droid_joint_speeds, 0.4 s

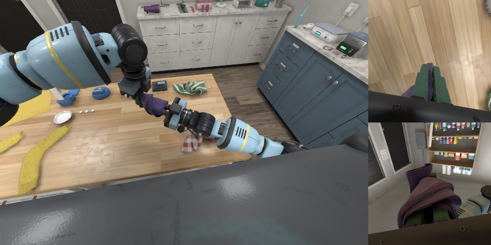R joints 51 28 -59 106 -153 -1 -173, 492 49 1022, 49 86 16, -85 51 -16, 11. L joints 109 20 -89 89 83 -98 -50, 518 95 1023, 9 16 -98, 88 -48 0, 7. Torso joints 471. Base. Head -10 55. Camera 141 -12 1380, 57 -10 -82, -17 -99 0

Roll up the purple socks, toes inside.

[0.06, -0.12, -0.01, -0.10, -0.01, 0.03, 0.00, 0.89, 0.00, 0.00, 0.00, 0.00, 0.00, 0.00, 0.00, 0.94, 0.000, 0.000, 0.000, 0.000, 0.00, 0.00]
